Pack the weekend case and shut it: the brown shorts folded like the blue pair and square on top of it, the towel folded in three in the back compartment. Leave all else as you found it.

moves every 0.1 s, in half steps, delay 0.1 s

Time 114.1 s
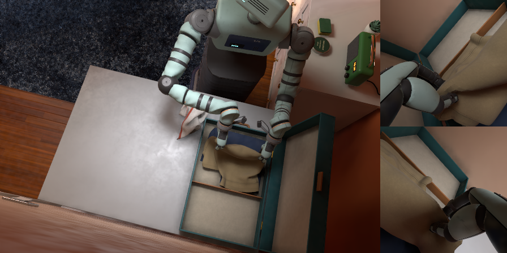C572 R553836344500600499474499403001t517532604i518548606m502545604e485801401 L601836332500600499525501597001t520465603i518450606m503454603e631838403

R502516524 L504516528
R502516524 L502518527
R502518524 L503518525
R503518523 L503518525
R503518523 L502518524
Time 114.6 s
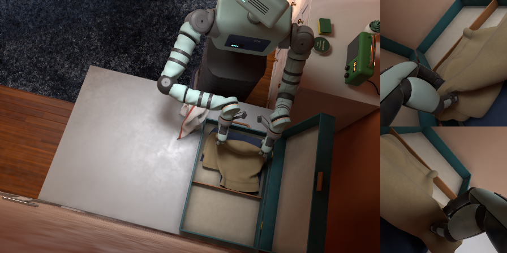C572 R555840351500600499474499403001t517532604i518548606m502545604e484803402 L602840339500600499525501597001t520465603i518450606m503454603e634843409

R503520523 L502518524
R503520523 L503518525
R502520524 L504520524
R503520523 L503520523
R502522520 L503520523
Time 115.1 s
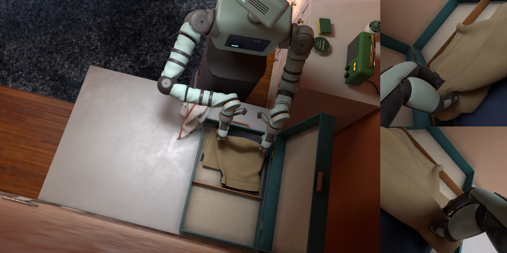C572 R557846357500600499474499403001t517532604i518548606m502545604e484807403 L604845346500600499525501597001t520465603i518450606m503454603e636848417

R501524517 L502524520503500499500
R501524514 L501524517
R499522513 L501522514
R498522511 L499522513
R498520508 L498518511
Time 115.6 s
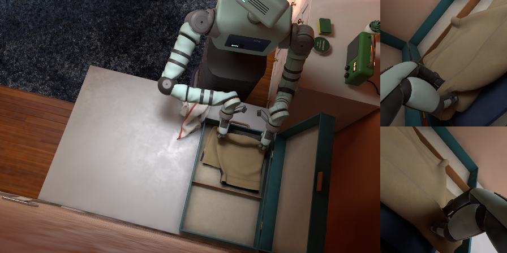C572 R558851361500600500474500403001t517532604i518548606m502545604e485810404 L605851350500600500525500597001t520465603i518450606m503454603e638850421

R498516508 L499516509
hold
hold
Rm502491496
hold
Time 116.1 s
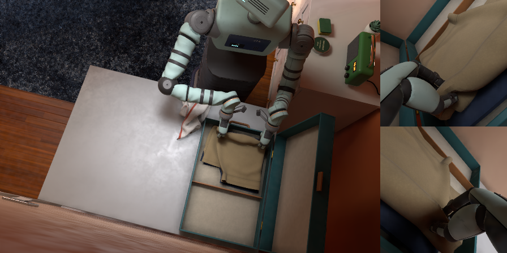C572 R558853363500600500475500403001t517532604i518548606m502545604e485811405 L606854351500600500525500597001t520465603i518450606m503454603e640851424

hold
hold
R496504500
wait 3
R496506502 L498504503
R497508505 L499508506
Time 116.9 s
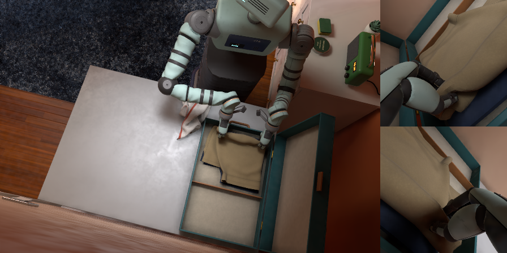C572 R558854363500600500474500403001t517532604i518548606m505545604e485812405 L606854351500600500525500597001t520465603i518450606m503454603e640851424

R497510505 L498510508
R497510505 L496508507500502500500t497474486m501507497
Rt498519491i499487494m499498498 L497506505t496484492i499513494m500501499
Rt496498499i500504499m498511500 L498504503500500500500t493505500i499497499m500489502
Rt496483501i500516500m499515501 Lt492520502i499486500m500483502
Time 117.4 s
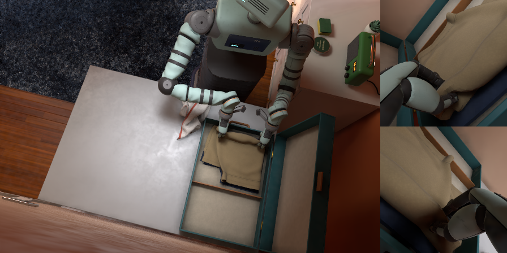C572 R558855364500600500474500403002t517532604i518548606m505545605e485812405 L606855352500600500526500597001t520465603i518450606m504453604e641852425

Rt496479501i499518500m499519501 Lt493523501i499484500m500482501
Rt497479500i499517500 Lt495522500i500485500
Rt499490500i500507500m500507500 Lt498510500i500494500m500495500
Rt500498500i500501500 Lt500502500i500499500
Rt500502500 Lt501498500i500502500m500501500
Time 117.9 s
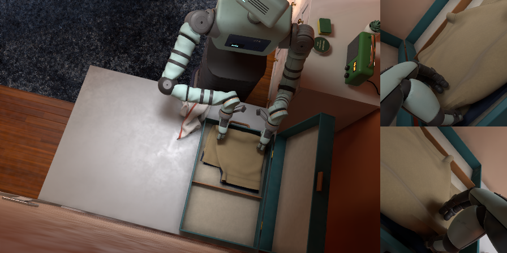C572 R558855364500600500474500403043t512511605i517567605m503566606e485812405 L606855352500600500526500597044t512489604i518433605m504434605e641852426

hold
Ri500499500
Rt500501500
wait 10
R497498501 L497498501
R497488501e548492487 L497486501500500500500e525486508
R496476500e549484497 L496472502e524470515
R496464502e550472502 L495462504e525456517
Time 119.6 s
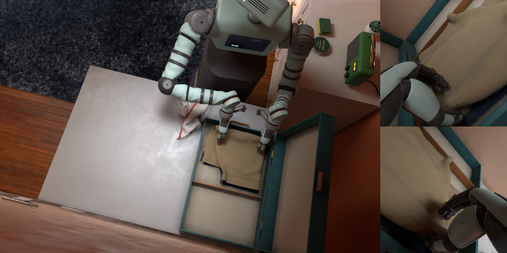C572 R559853364500600500474500403040t513513605i518566606m504566605e485812406 L606853352500600500526500597041t513488604i518434605m504434605e640851425

R496454502498500499500e550468502 L495454504500500500500e524452515
R495452501e551466501 L496450502e522450511
R496456500e552466499 L497456501500500500500e523452512
R497462498e555468498 L497462501e527454514
R496466500e553468497 L496464502e527454514
